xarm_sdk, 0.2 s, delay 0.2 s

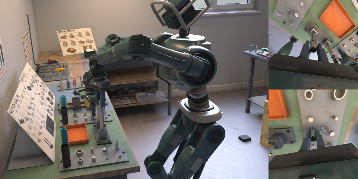R 485 -181 828, 0 0 -100, 18 -98 0, 18. L 459 57 976, 0 0 -100, 46 -89 0, 26. Base. Camera 581 1391 1498, -20 -92 -33, -98 22 -3
right.set_servo_cartesian([485.1, -181.1, 828.3, 179.9, 0.0, 10.2])
right.set_gripper_position(138)
left.set_servo_cartesian([459.3, 56.7, 975.9, -179.8, 0.0, 27.4])
left.set_gripper_position(200)
base.move(0.0, 0.0, 0.0)

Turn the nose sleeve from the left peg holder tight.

right.set_servo_cartesian([485.0, -181.2, 828.2, 179.9, 0.0, 10.2])
right.set_gripper_position(0)
left.set_servo_cartesian([459.8, 55.7, 975.5, -179.8, 0.0, 77.7])
